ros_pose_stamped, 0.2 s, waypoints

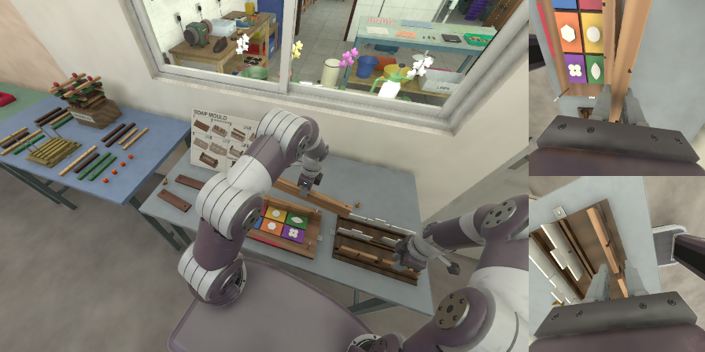R 405 -274 101, 0 0 -100, -100 0 0, 30. L 487 110 166, -1 0 -100, 100 1 -1, 24. Base. Camera 7 34 836, 55 30 -78, 47 -88 0
right_pose: {position: {x: 0.4050, y: -0.2744, z: 0.1006}, orientation: {x: -0.707, y: 0.707, z: 0.000, w: 0.001}}
right_gripper: {position: 0.0296}
left_pose: {position: {x: 0.4867, y: 0.1098, z: 0.1665}, orientation: {x: -0.704, y: -0.710, z: 0.003, w: 0.002}}
left_gripper: {position: 0.0235}
base: {forward: 0.0000, left: 0.0000, turn_left: 0.000}

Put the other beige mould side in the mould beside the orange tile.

right_pose: {position: {x: 0.4059, y: -0.2747, z: 0.1000}, orientation: {x: -0.707, y: 0.707, z: 0.000, w: 0.001}}
left_pose: {position: {x: 0.4879, y: 0.1094, z: 0.1667}, orientation: {x: -0.704, y: -0.710, z: 0.003, w: 0.002}}
left_gripper: {position: 0.0004}
base: {forward: -0.0123, left: -0.0463, turn_left: 0.077}
